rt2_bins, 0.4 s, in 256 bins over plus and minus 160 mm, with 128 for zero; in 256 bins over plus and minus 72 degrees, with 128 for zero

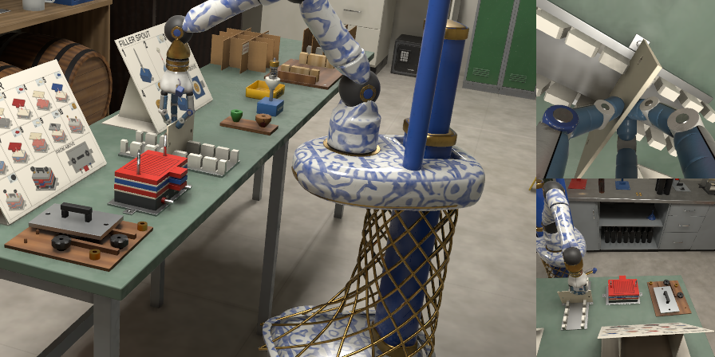R 550 -44 966, 0 0 -100, 86 -51 0, 0, tips 0 -10 146, 6 5 146, -6 5 145. Base. Camera 775 1931 1635, -23 -90 -38, -97 21 8

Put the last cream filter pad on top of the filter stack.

0 128 128 160 128 128 128 251 128 128 128 127 129 127 129 128 127 128 128 128
